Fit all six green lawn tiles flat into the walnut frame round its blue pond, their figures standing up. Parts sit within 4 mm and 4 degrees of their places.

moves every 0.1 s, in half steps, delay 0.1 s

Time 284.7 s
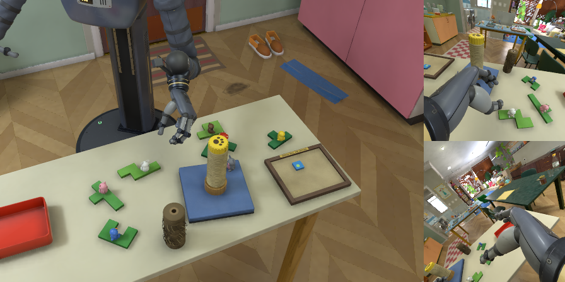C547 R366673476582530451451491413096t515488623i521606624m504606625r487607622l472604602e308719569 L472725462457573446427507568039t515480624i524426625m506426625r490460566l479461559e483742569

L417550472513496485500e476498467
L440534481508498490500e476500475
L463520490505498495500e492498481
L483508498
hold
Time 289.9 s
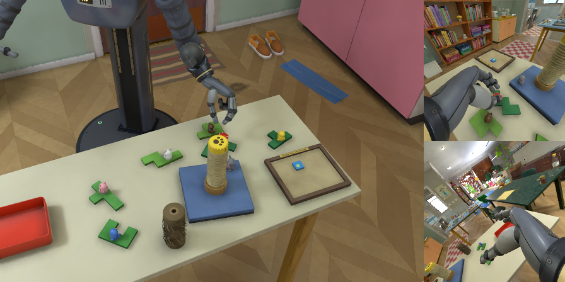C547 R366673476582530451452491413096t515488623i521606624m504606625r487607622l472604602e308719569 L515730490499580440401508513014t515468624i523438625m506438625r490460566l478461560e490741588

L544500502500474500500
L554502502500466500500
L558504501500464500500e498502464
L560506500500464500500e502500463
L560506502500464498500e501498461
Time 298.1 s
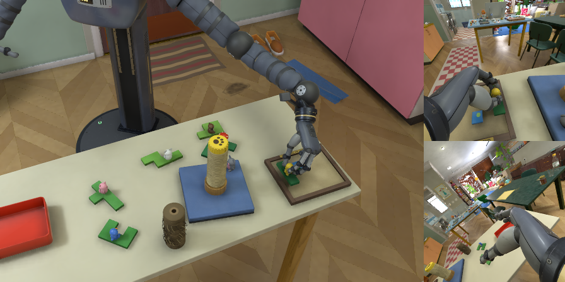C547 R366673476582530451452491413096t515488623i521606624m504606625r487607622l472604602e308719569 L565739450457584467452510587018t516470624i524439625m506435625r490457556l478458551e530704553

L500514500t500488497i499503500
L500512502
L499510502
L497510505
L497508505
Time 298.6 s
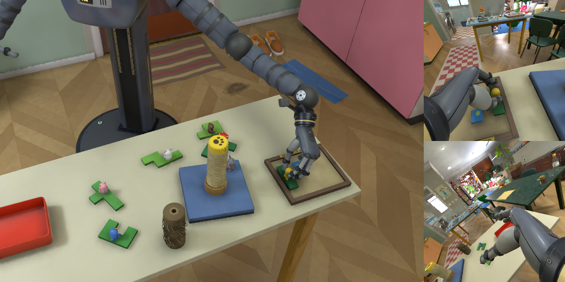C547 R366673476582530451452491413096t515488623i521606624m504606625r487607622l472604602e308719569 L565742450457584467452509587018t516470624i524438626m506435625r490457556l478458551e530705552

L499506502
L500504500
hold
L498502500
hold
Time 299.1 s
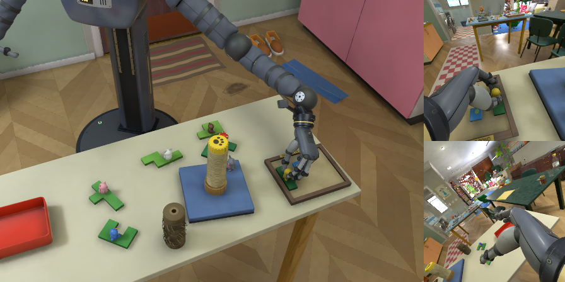C547 R366673476582530451452491413096t515488623i521606624m504606625r487607622l472604602e308719569 L565744451457584467452510587018t516470624i524439626m506435625r490457556l478458551e529706553

L500502500
hold
Lt499491498m500506498
Lt500497499i500501499m500502499
Lt500501500i500499500m500499500
Lt500502500i500497500m500498500
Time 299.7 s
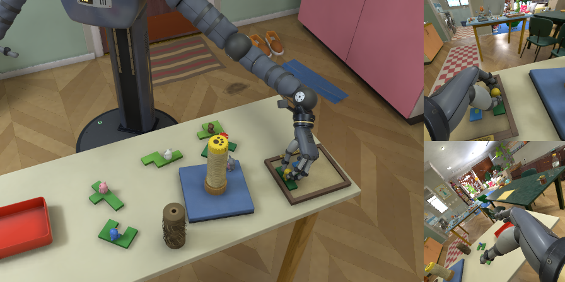C547 R366673476582530451452491413096t515488623i521606624m504606625r487607622l472604602e308719569 L565744451457584467452510587020t516471624i524438625m506434625r490457556l478458551e529706553

Lt500503500i500496500m500497500
Lt500504500i500496500m500496500
Lt500506500i500493500m500494500r500501504l500502504
Lm500498500r500501503l500501503
Lt499502500r500502507l501502506
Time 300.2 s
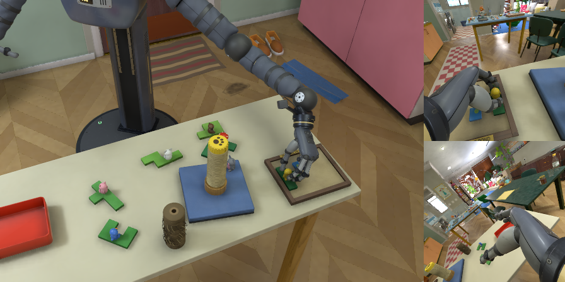C547 R366673476582530451452491413096t515488623i521606624m504606625r487607622l472604602e308719569 L565744451457584467452509587032t516476624i524431625m506428625r490458558l478459553e529706553

Lr500501504l501500503
L500498500t500503500i500496500m500497500l500500503
L498492500t500503500i500497500m500497500r500500502l500500502
L499480502r500500502
L493456506r500500502
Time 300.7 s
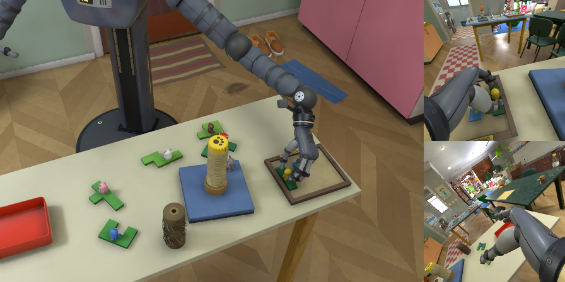C547 R366673476582530451452491413096t515488623i521606624m504606625r487607622l472604602e308719569 L565743451457584467452509587039t515480624i524426625m506426625r490459563l478460558e529706553

L484434512r500500502l501500501
L463424525500498500500
L441428536e518504570
L422446545499498502500l500501501e509514572
L410464546e495526567
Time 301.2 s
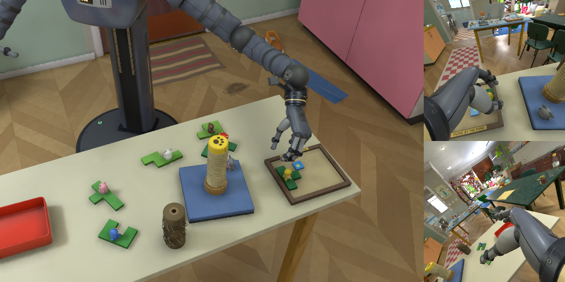C547 R366673476582530451452491413096t515488623i521606624m504606625r487607622l472604602e308719569 L552725458457584466451510586040t515480624i524426625m506426625r490459566l479460559e534707568

L404484545500498502500
L401496542500498502500
L398500536499498504500
L396502531499498504500
L397502524500498502500
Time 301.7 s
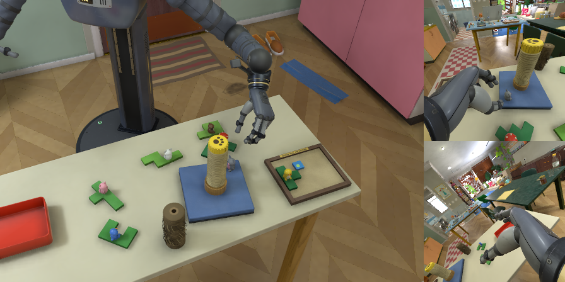C547 R366673476582530451452491413096t515488623i521606624m504606625r487607622l472604602e308719569 L528722468457583464448510585040t515480624i524426625m506426625r490459566l478461560e529714580

L397500518500498502500
L398500512500498502500
L399500505499498502500
L401500497499498502500
L402500492500498502500
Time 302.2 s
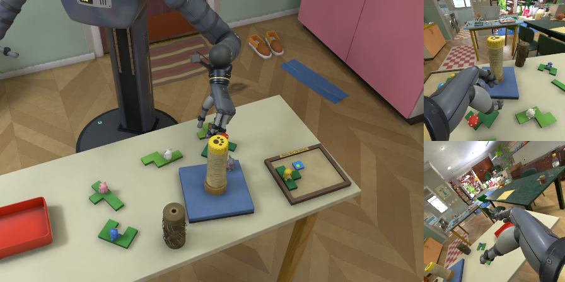C547 R366673476582530451452491413096t515488623i521606624m504606625r487607622l472604602e308719569 L498723471457582462446510583040t515480624i524426625m506426625r490459566l478461560e521723580

L402500486500496502500
L403500480
L403500471499498502500
L404500467499498502500
L405502461500496502500
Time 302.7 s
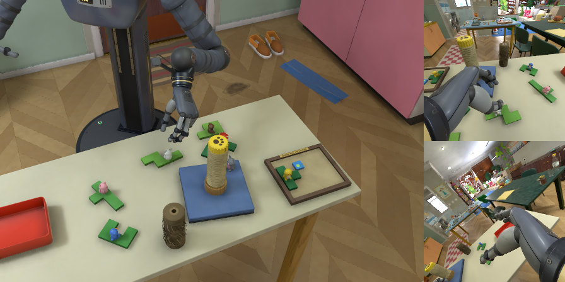C547 R366673476582530451451491413096t515488623i521606624m504606625r487607622l472604602e308719569 L474723466457581461443509582040t515480624i524426625m506426625r490459566l478461560e512729569

L405502454500496502500
L408502448499498502500
L411506443499498502500
L414518440
L417532437498498500500e434500454
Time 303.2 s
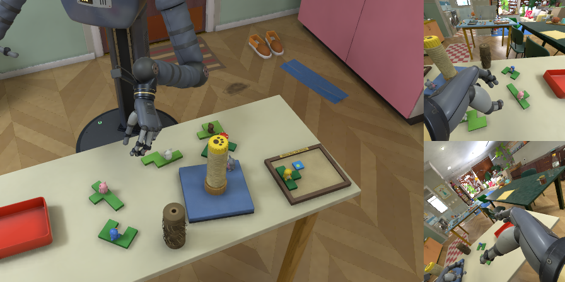C547 R366673476582530451451491413096t515488623i521606624m504606625r487607622l472604602e308719569 L446725450456580459441508580040t515480624i524426625m506426625r490459566l478461560e489733547

L426542437498496500500e439498461
L434544439
L453532456499498502500
L474520475
L491510490
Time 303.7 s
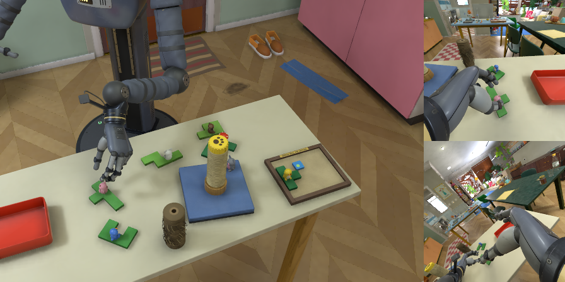C547 R366673476582530451451491413096t515488623i521606624m504606625r487607622l472604602e308719569 L431734437457580458439509579040t515480624i524426625m506426625r490459566l478461560e476732539

hold
hold
hold
L502510500
L502522500
L503534497
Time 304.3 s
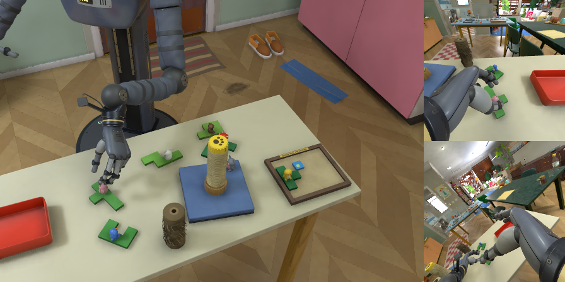C547 R366673476582530451452491413096t515488623i521606624m504606625r487607622l472604602e308719569 L430735436457579458439509579040t515480624i524426625m506426625r490459566l478461560e476733540

L503538497t500499500m500501500
L503536497t500495499i500503499m500503499l500500499
L501532498t500497500i500503500m500504500l501500500
L502524500i500501500m500501500
L500516500t500494499i500503500m500503499r500500499l501499499
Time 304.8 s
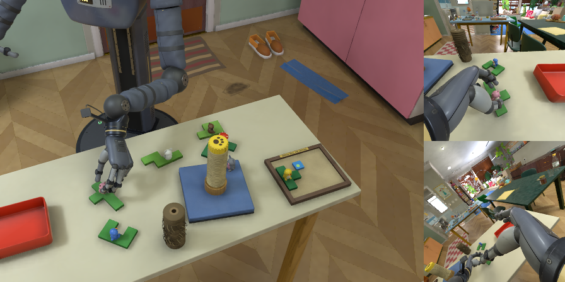C547 R366673476582530451452491413096t515488623i521606624m504606625r487607622l472604602e308719569 L431744436456579458439509579034t515477624i524428625m506428625r490459566l478461559e476734542

L500508500t500499500i500501500m500501500r500500501l500499500
Lt500496499i500503499m500503499r500500499l500500499
Lt500502501i500501501m500501501r500500501l500500501
Lt500498500i500501500m500501500r500500499l500501500
Lt500499501i500501501m500502501r500500501l500500501
Lt500496500i500505500m500505500
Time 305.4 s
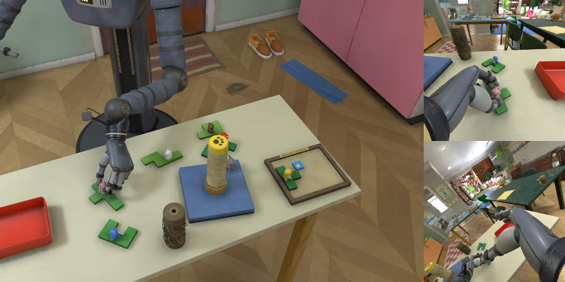C547 R366673476582530451452491413096t515488623i521606624m504606625r487607622l472604602e308719569 L431746436457579458439509579029t515475624i524431625m506431625r490459566l479461559e476734543

Lt500496500
Lt500495500i500506500m500505500
Li500505500m500505500
Lt500501500i500502500m501500500
Lt500496499i500502499m500502499r500500499l500500499
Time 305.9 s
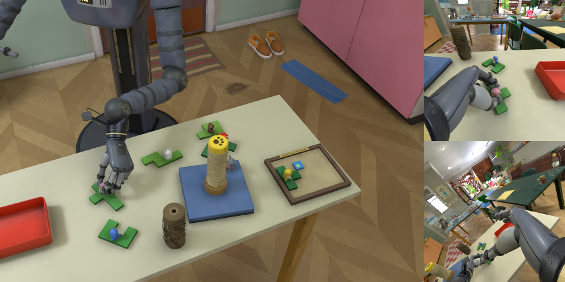C547 R366673476582530451452491413096t515488623i521606624m504606625r487607622l472604602e308719569 L431746436457579458439509579018t515470625i524438626m506437626r490459566l479461560e476734543

Lt501490497i499503498m500504498r500500497l500500497
Lt501487496i499505498m499506497l501500497
Lr500500497
Li499506499m500507498r500500497l501499498
Lt500493498i500504499m500505498l501499498
